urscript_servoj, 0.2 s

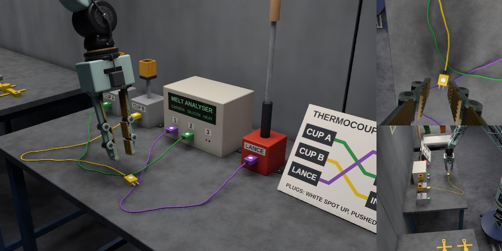R joints 64 39 112 -30 27 94, 287 -702 99, -16 -18 -97, 75 -66 0, 38. Torso joints 167. Base. Camera -662 -993 585, 91 11 -39, 11 -99 0
servoj([1.1188, 0.6893, 1.9497, -0.5210, 0.4665, 1.6370])
rq_move(200)
set_torso([0.167])
set_base([0.000, 0.000, 0.0000])

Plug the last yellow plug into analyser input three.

servoj([1.1149, 0.6991, 1.9294, -0.5589, 0.4801, 1.6959])
set_base([0.000, 0.000, -0.0001])
